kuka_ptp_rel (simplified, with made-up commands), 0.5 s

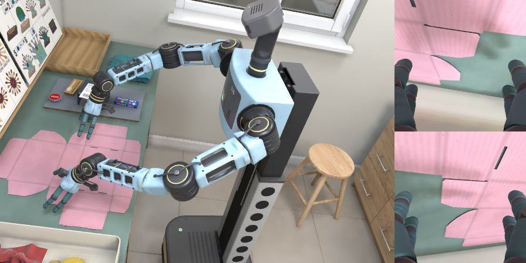R joints 62 35 -77 65 71 -56 -63, 628 -212 858, 32 18 -93, -6 98 17, 112, tips 19 -66 131, 19 66 131, -19 66 131, -19 -66 131. L joints 62 23 -80 56 52 -39 -50, 693 136 861, 59 -18 -79, 11 98 -15, 112, tips 19 66 131, 19 -66 131, -19 -66 131, -19 66 131. Torso joints 760. Base. Camera 505 1050 1960, -21 -74 -64, -98 12 18

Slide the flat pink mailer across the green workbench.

R: PTP_REL {A1 -1.20, A2 0.86, A3 -2.77, A4 1.60, A5 -0.61, A6 3.06, A7 2.15}
L: PTP_REL {A1 -1.43, A2 1.38, A3 -2.88, A4 2.11, A5 -3.00, A6 2.16, A7 4.66}
